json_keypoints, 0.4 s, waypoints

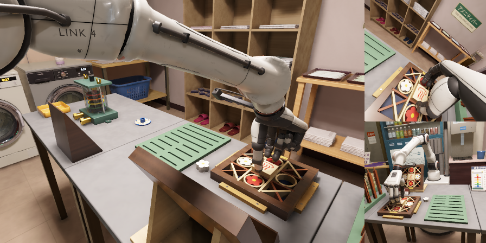R 769 -122 65, 1 0 -100, 100 -2 1, 59, tips 21 27 177, 34 107 178, 10 107 178, -14 60 81, -31 59 73. Base. Camera 237 -324 416, 64 65 -40, 71 -71 -2
{"arm": {"points": [768.2, -121.5, 185.1, 729.6, -121.0, 64.8, 808.5, -122.3, 65.4], "thumb": [21.0, 26.7, 176.6], "index": [34.0, 107.0, 177.8], "middle": [9.5, 107.0, 178.1], "ring": [-14.0, 59.9, 80.7], "little": [-30.8, 58.7, 73.0]}, "base": [0.0, 0.0, 0.000]}

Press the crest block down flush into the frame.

{"arm": {"points": [769.4, -121.8, 192.6, 745.0, -121.5, 72.4, 795.2, -122.3, 72.7], "thumb": [21.1, 42.0, 176.7], "index": [34.0, 92.5, 177.8], "middle": [8.7, 89.2, 178.2], "ring": [-14.0, 57.0, 93.6], "little": [-30.0, 55.3, 84.9]}, "base": [0.1, -0.1, 0.000]}
